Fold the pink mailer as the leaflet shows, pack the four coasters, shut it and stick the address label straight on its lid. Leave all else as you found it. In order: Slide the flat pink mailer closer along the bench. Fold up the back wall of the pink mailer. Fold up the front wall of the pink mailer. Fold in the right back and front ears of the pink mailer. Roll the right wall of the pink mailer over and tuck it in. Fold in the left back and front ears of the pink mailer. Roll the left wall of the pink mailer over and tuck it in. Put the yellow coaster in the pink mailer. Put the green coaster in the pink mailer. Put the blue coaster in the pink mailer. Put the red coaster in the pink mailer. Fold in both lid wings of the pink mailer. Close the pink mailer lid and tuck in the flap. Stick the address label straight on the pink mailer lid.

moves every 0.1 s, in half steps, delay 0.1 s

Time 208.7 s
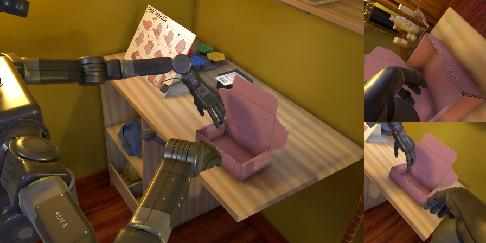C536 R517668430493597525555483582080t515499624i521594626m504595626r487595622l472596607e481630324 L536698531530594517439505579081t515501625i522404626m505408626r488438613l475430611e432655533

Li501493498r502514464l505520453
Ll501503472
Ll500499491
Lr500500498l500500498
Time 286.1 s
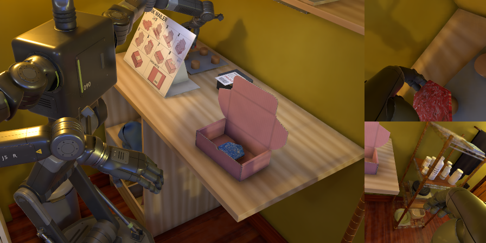C536 R483667418517597519598483500080t515499624i521594626m504595626r487595622l472596607e375629390 L519699694480597490544500410081t515500624i524404625m506404625r490457556l478458551e469629648

L594494404499542501500
L592496405499544501500
L591496404497544500500
L588494404497542500500
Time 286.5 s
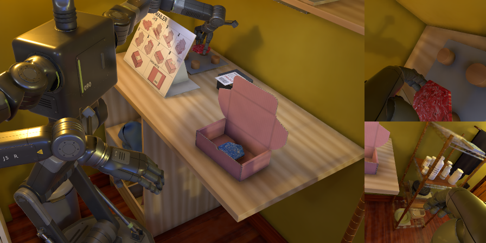C536 R483668418517597519599483500080t515499624i521594626m504595626r487595622l472596607e375629390 L536697677477597495518499402081t515500624i524404625m506404625r490457556l478458551e474629647

L582492402497542500500
L573488399497542500500
L554484398492542500500
L532478400486540501500
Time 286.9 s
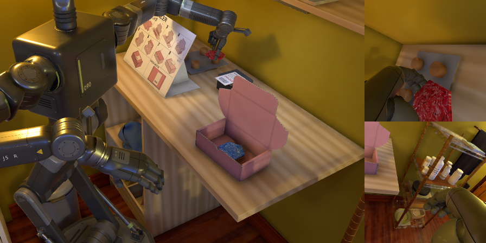C536 R483667418517597519599483500080t515499624i521594626m504595626r487595622l472596607e375629390 L551696659476597500491497400081t515500624i524404625m506404625r490457556l478458551e482632644

L511474403480538501500
L499468402477538501500
L489466401476536503500
L484464400476536503500
